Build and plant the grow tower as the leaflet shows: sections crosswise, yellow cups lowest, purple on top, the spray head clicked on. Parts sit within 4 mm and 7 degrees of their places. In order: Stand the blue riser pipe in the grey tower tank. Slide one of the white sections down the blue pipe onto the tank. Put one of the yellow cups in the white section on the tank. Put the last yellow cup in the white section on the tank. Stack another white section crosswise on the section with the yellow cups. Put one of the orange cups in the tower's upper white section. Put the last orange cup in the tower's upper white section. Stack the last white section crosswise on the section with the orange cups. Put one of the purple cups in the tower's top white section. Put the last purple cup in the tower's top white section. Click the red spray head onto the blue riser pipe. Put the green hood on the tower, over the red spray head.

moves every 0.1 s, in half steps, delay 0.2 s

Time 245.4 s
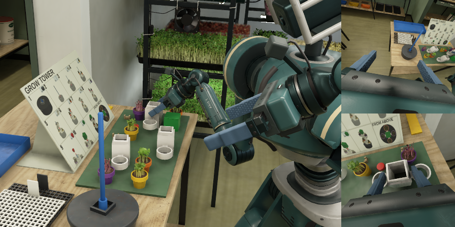C524 R488667623426566512516501599068e561671563 L521574405423556531537500593110e603603365

hold
hold
hold
hold
hold
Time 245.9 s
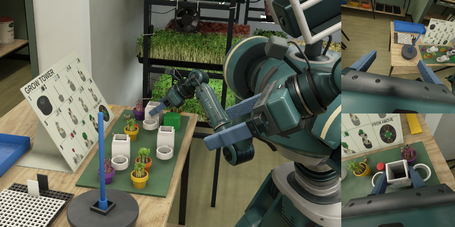C524 R488667623426566512516501599054e561671563 L521574405423556531537500593110e603603365

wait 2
R500480500
R498460499
R497442498
R492434490e505488553
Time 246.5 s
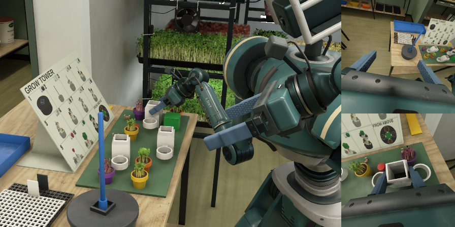C524 R488663623426566512516501599053e560671565 L521574405423556531537500593110e603603365

R479426477e518480570
R465422462e513474577
R454424450499498502500e505466583
R445426440e491460586
